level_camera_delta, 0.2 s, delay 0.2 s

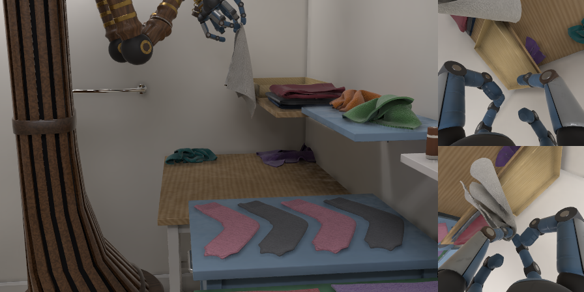R 78 -78 1980, 66 74 13, 74 -67 7, 4, tips 0 -8 178, 34 0 132, 1 15 181, -34 0 133. L 41 -42 2217, 61 79 -7, -78 59 -20, 47, tips 0 32 176, 34 0 132, 0 -35 179, -34 0 132. Camera 1282, 0 20 98, 100 1 0

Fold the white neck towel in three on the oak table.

R487525463500500500496t500504497i500500500m499490495r500500500 L469548462482500503501t500500500i500500500m500500500r500500501
